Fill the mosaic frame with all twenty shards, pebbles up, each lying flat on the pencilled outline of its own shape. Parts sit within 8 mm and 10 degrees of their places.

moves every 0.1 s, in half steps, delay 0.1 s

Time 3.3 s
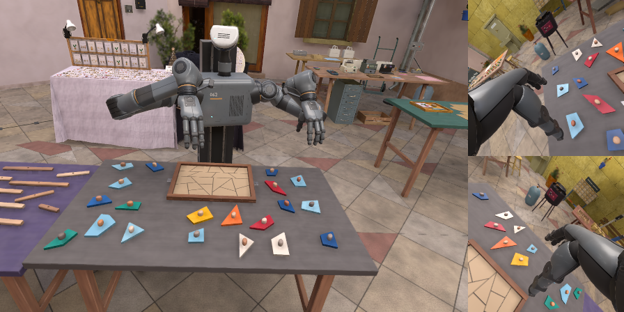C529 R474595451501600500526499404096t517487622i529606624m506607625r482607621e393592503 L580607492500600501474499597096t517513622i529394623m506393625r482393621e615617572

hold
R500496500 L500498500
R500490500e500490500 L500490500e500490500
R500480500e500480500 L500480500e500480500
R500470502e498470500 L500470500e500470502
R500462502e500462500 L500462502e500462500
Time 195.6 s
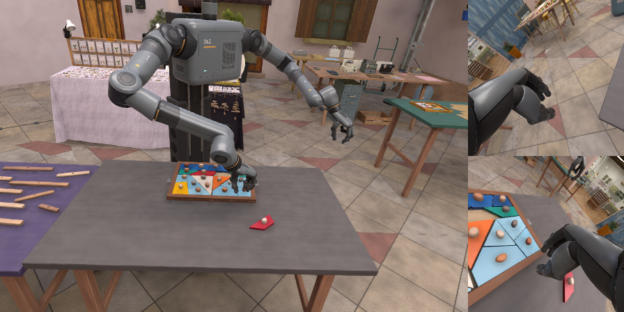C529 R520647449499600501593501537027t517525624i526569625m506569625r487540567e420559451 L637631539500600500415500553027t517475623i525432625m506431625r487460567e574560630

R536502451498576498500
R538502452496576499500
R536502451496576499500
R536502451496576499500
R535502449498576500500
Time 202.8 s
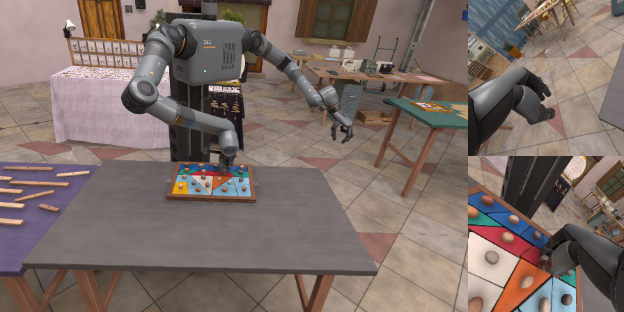C529 R500659497500600500504500600009t517533624i525559625m506558625r487542557e431563450 L637631539500600500415500553027t517475623i525432625m506431625r487460567e574560630

Rt500499500i500499500m500499500
R500502500i500501500m500501500
Rt500499500i500502500m500502500
Rt500499500i500503500m500503500
R500498498t500498500i500503500m500503500
R498472498500502500500t500492500i501509500m500510500r500499504
R497444490500506500500t500493500m500508500r500499505e482460484
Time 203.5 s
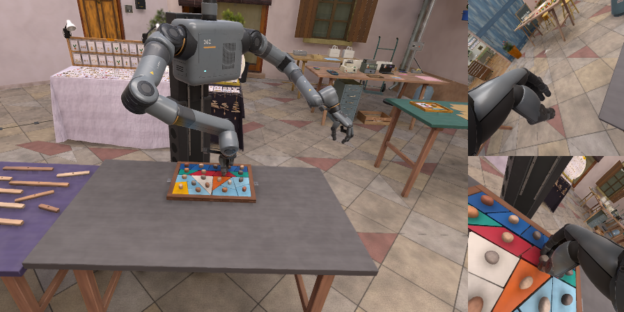C529 R500656497500600500505500600019t517528624i525564625m506564625r487542558e431562450 L637631539500600500415500553027t517475623i525432625m506431625r487460567e574560630

R489432463500518500500t500496500i500505500m500505500r500499505
R480432430500528500500t500500499i500501500m500500499r500499505
R473446405500536500500t500496500i500505500m500505500r500499504
R469460393500542500500t500490500i501510500m500511500r500500503
R469468389502544502500t500488500i501511500m500512500
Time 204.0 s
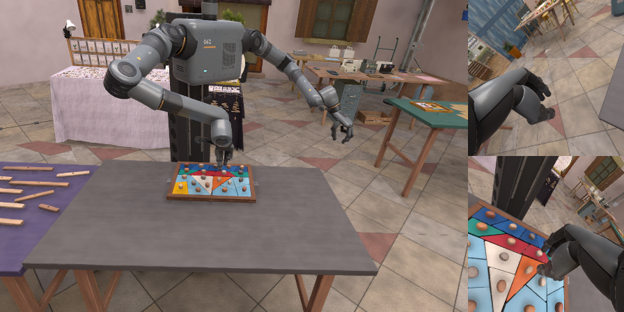C529 R494641478500600499531500595036t516521624i526574625m506574625r487540566e415546448 L637631539500600500415500553027t517475623i525432625m506431625r487460567e574560630

R470468387500542502500m500507500r500500501
R471468389500542500500
R471470393500542500500
R472472401500538502500e475464509
R476476414500532502500e485470506
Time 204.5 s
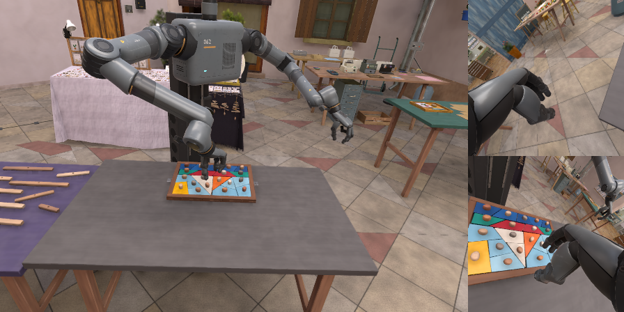C529 R487632450500600500565500576052t516512623i527581625m506581625r487540566e404534451 L637631539500600500415500553027t517475623i525432625m506431625r487460567e574560630

R483482434500526500500
R490486455500518500500
R493494477
R497498492498502500500
R500500500
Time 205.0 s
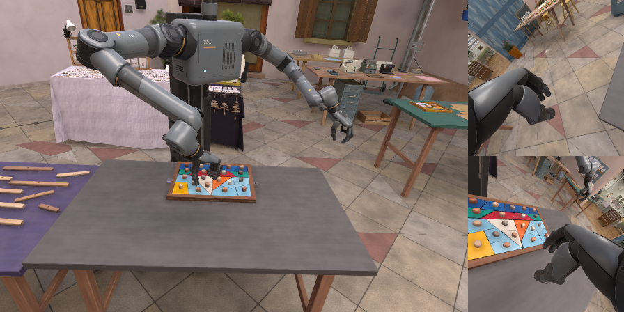C529 R484629439500600500575500566052t516512623i527581625m506581625r487540566e403531452 L637631539500600500415500553027t517475623i525432625m506431625r487460567e574560630

hold
hold
hold
hold
hold
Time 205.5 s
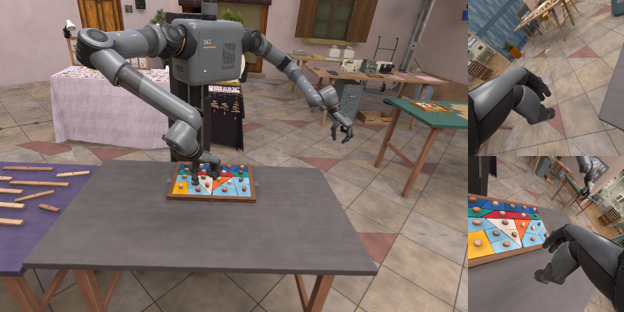C529 R484629439500600500575500566052t516512623i527581625m506581625r487540566e403531452 L637631539500600500415500553027t517475623i525432625m506431625r487460567e574560630

hold
hold
hold
hold
hold
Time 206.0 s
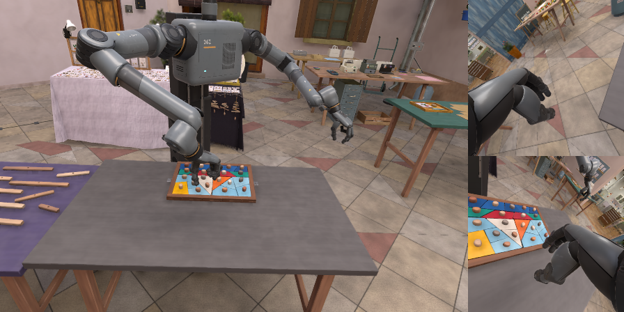C529 R484629439500600500575500566052t516512623i527581625m506581625r487540566e403531452 L637631539500600500415500553027t517475623i525432625m506431625r487460567e574560630

done
